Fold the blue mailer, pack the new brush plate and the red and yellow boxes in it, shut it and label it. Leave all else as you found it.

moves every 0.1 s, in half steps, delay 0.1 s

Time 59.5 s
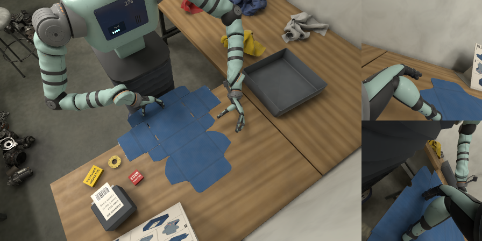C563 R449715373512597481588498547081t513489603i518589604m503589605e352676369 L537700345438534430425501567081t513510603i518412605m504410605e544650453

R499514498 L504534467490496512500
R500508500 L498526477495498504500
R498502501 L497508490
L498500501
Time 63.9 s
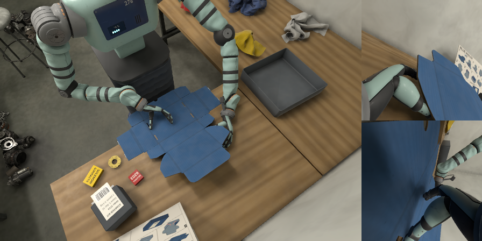C563 R460715354526562426595495530081t508488602i514589604m503590605e355684389 L520707334421517441441500580079t514503604i518412605m504410605e535653432

Rt517504502 L455476535500512500500
Rt518504502i510499501 L455484540500514500500
Ri511499501 L458488545504512498500
Rt519504502 L459488549505506496500
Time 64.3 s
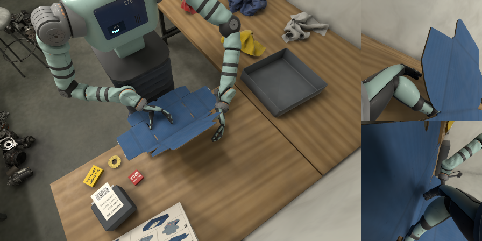C563 R460715354526562426595495530081t508489602i514589604m503590605e355684390 L511703343416519449448500586077t518501604i518412605m504410605e541650440

Rt520505502i512499501 L463492552505500491500t498504499
L464502553505496491500t497504499
Rt520505502i513498501 L469510546505494491500
Rt521505502 L476514536506492490500t497503500
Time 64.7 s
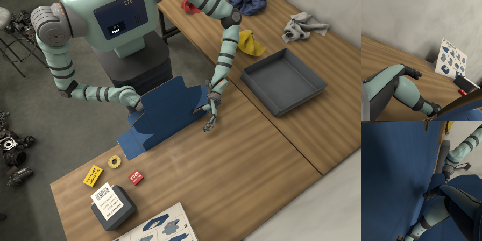C563 R460715354526562426595495530081t508489602i514590604m503590605e355684389 L503703354419526448446500584078t516502604i518412605m504410605e542654455

Rt523505501i513498501 L484512526505492493500
Rt523506501i514498501 L493508512t497504499
Rt524506501 L497504504
Ri514497501 L500502500502500499500
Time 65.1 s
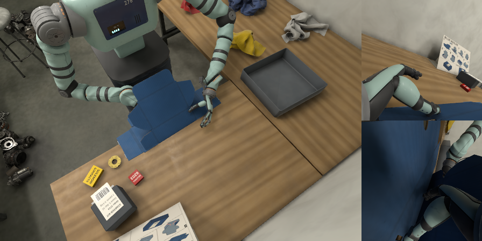C563 R460715354526562426595495530081t509489603i516589604m504590605e355684389 L501705358421530446443500582077t515501604i518412605m504410605e539659462

Ri515497501 L500502500t497504499
Rt524507501 L500502500
Rt525507500 L500502500t496504499
Rt525508500i515497500
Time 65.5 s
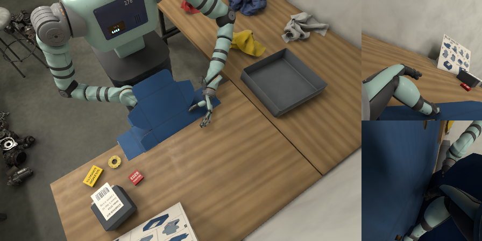C563 R460715354526562426595495530081t510488603i517589604m504590605e355684389 L501705358421531446444499583077t516501604i518412605m504410605e539659462

hold
Rt526508500 Lt495504499
R496522502
Rt526509501i515497500
Lt494504499
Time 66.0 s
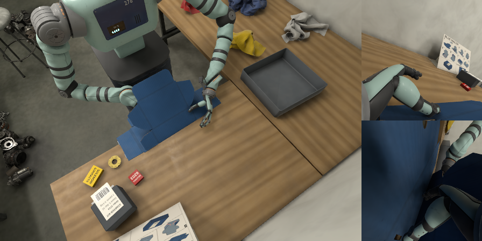C563 R460715354527562426595495530081t511488603i517589604m504590605e355684389 L501705358421531447444499583077t515501604i518412605m504410605e539659462

Rt527510501
Rt526510501
Lt494504499
hold
Rt526511501 Lt493504499
hold
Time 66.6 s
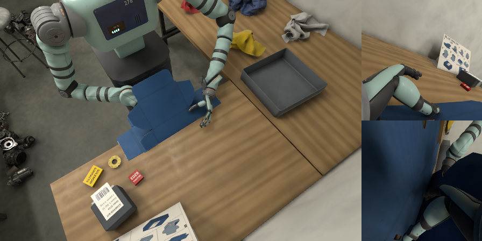C563 R460715354526561426595495530081t511488603i518589604m504590605e355684389 L501705358421531446444499583077t515501604i518412605m504410605e539659463

Rt527511501
hold
Rt527512500 Lt493503499
Ri515497500
Rt528512500
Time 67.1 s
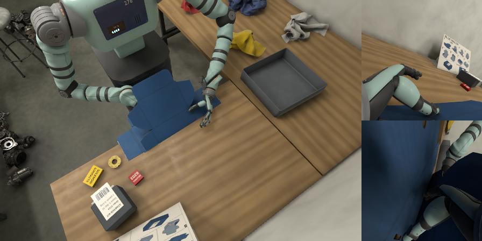C563 R460715354526561426595495530081t511488603i518589604m504590605e355684389 L501705358421531446444499583077t515501604i518412605m504410605e539659463

hold
Lt493503499
Rt528513500
Lt492503499
Rt527513501i514497500
hold
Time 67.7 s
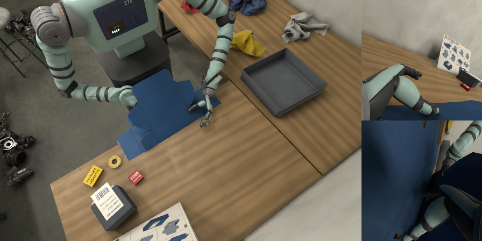C563 R460714354526561426595495530081t512489603i518589604m504590605e355684389 L501705358421531446444499583077t514501604i518412605m504410605e539659463

Rt526513501
Rt525513501
hold
Rt525514501
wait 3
Rt525514502i513496500
Ri513497500
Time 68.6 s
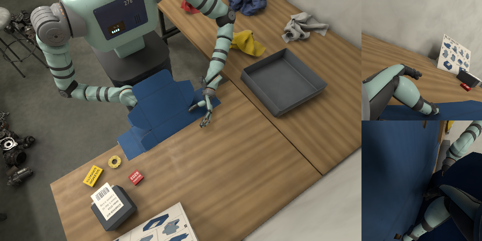C563 R460715354526561426595495530081t511489603i518589604m504590605e355684389 L501705358421531446443499582077t514501604i518412605m504410605e539659463

Rt524514502i514497500
Rt524514502i514497499
Ri514498499
Rt524514502i514498499
Ri514498499
Ri514498499
Rt525514501i514499499
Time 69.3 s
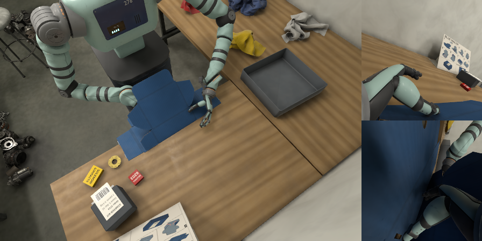C563 R460715354526561425596495529081t511490603i518590604m504590605e355684389 L501705358421531446444499583077t514501604i518412605m504410605e539659463

Ri514499499
Ri514499499
Rt526514501i514499499
Ri514499499
Ri514500499
hold
Rt527514501
hold
Ri514500498
hold
Ri514501498
Rt527514500
hold
Rt527513500
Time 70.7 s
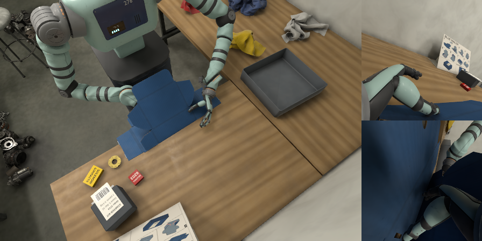C563 R460715354525561425596496529081t511490603i518591604m504590605e355684389 L501705358421531446444499583077t514501604i518412605m504410605e539659463

Ri513501498
Ri513501498
Ri513501498
Ri513501498 Lt493503499
Ri513501498
Ri513501498
Rt526513501i513501498
Rt524512501i513501498
Ri513502498 L505500493498500501500t494504499
Rt523512502 L515490472494506505500
